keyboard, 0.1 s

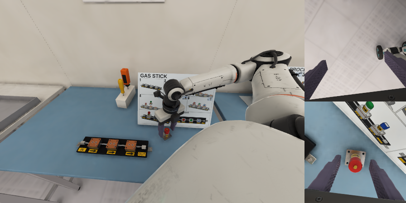R 75 465 295, 0 100 0, 86 0 51, 64. L -547 160 -220, 0 100 0, 75 0 66, 128. Base. Head -41 41. Camera 1370, 0 66 75, 100 0 0

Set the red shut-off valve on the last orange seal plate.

R> f9
